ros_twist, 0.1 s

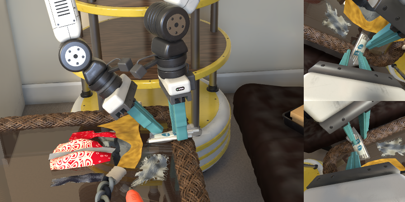R 618 4 18, 11 66 -74, 99 -17 0, 0. L 655 56 36, 8 8 -99, -98 -17 -9, 30. Camera 1622 -21 681, -86 2 -50, 4 100 -4

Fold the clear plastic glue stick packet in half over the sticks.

right_twist: {linear: {x: 0.000, y: 0.000, z: 0.000}, angular: {x: 0.00, y: 0.00, z: 0.00}}
right_gripper: {position: 0.000}
left_twist: {linear: {x: 0.014, y: 0.007, z: 0.045}, angular: {x: -0.14, y: -0.22, z: -0.26}}
left_gripper: {position: 0.044}
